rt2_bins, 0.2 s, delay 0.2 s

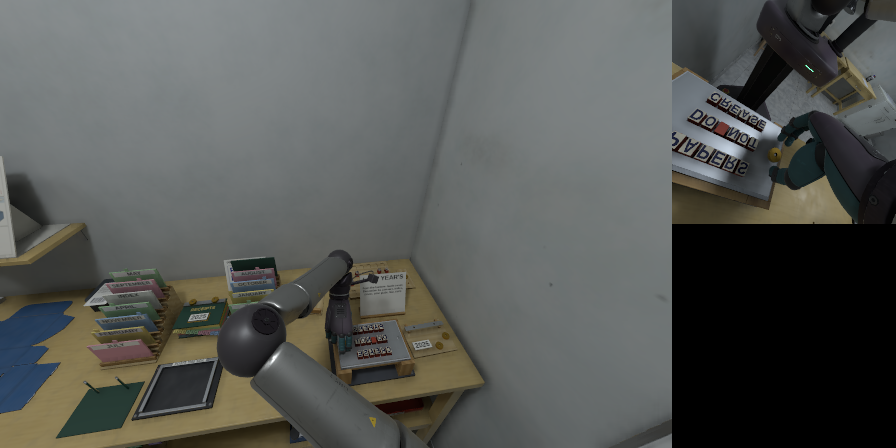R 415 98 124, 2 3 -100, -100 4 -2, 40, tips 15 19 125, 24 74 125, 7 74 125, -10 40 66, -22 39 59. Base. Camera 32 149 784, 84 -6 -54, -7 -100 0

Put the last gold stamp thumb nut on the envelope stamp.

0 153 104 137 127 127 163 150 128 128 128 128 128 128 128 128 128 128 128 128 128 128 128 128 128 128
